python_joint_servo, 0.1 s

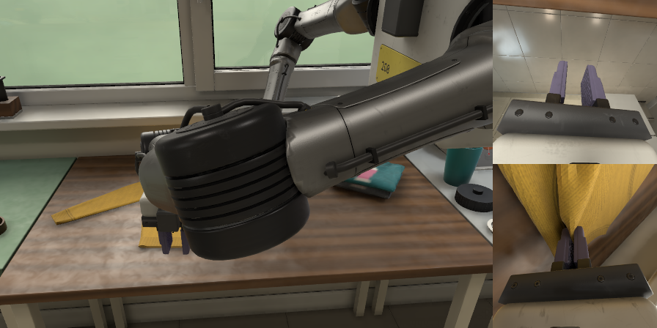R joints 53 70 -113 116 -10 -50 20, 377 -386 31, 64 -7 -76, 76 -9 65, 5. L joints 81 25 -108 100 78 -70 -18, 477 71 143, 0 0 -100, -99 11 0, 24. Torso joints 496. Base. Camera 398 636 584, -7 -89 -46, -100 8 -1
right.servo_j([0.929, 1.229, -1.968, 2.030, -0.177, -0.876, 0.343])
right.gripper.move(0.005)
left.servo_j([1.418, 0.430, -1.883, 1.744, 1.362, -1.229, -0.311])
left.gripper.move(0.024)
torso.move(0.496)
base.move(0.000, 0.000, 0.000)

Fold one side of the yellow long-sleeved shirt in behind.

right.gripper.move(0.018)
